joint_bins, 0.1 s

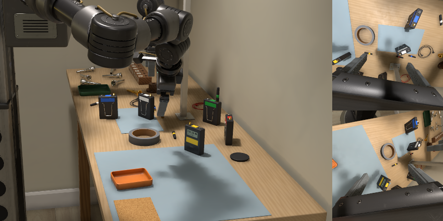R joints 65 63 -71 122 -67 12 150, 398 -251 975, -8 56 -82, 6 83 56, 110. L joints 107 -2 -114 117 -61 5 -154, 387 16 987, 0 0 -100, 0 100 0, 110. Torso joints 797. Base. Camera 243 -1765 1463, 11 94 -33, 99 -10 2

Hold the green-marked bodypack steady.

133 126 123 128 129 129 129 255 128 128 128 128 128 128 128 255 127 128 128 128
